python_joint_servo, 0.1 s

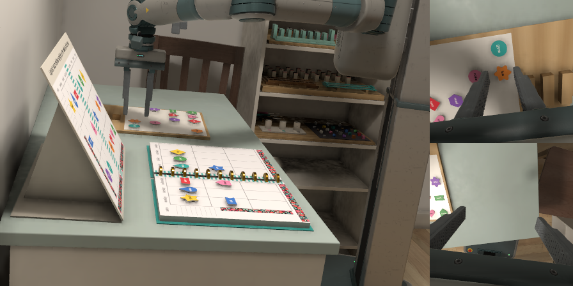R joints 100 16 -87 87 -80 97 -108, 625 -17 231, 0 0 -100, 0 -100 0, 128. L joints 95 49 -108 88 94 -76 -39, 659 369 45, 0 0 -100, 98 22 0, 44. Torso joints 675. Base. Camera 300 2033 478, 8 -96 -28, -99 -12 11
right.servo_j([1.753, 0.275, -1.513, 1.512, -1.404, 1.687, -1.889])
right.gripper.move(0.128)
left.servo_j([1.661, 0.852, -1.890, 1.528, 1.639, -1.323, -0.689])
left.gripper.move(0.044)
torso.move(0.675)
base.move(0.000, 0.000, 0.000)

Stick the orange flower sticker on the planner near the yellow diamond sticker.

right.servo_j([1.753, 0.275, -1.513, 1.514, -1.404, 1.687, -1.887])
left.servo_j([1.652, 0.844, -1.888, 1.524, 1.632, -1.310, -0.684])
